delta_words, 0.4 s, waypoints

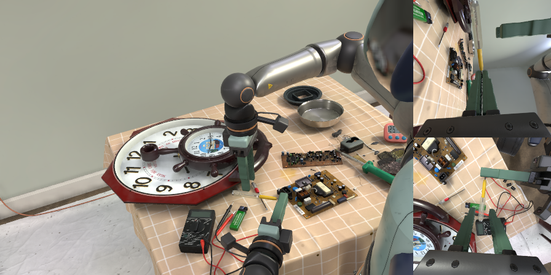R 14 572 700, 1 100 0, -36 0 -93, 28. L 87 617 671, 37 0 93, -1 -100 0, 2. Camera 1247, -8 53 84, 99 14 0

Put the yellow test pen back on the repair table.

R right 1 down 40 near 1 tipaway 0 L right 0 tipaway 0 close 2
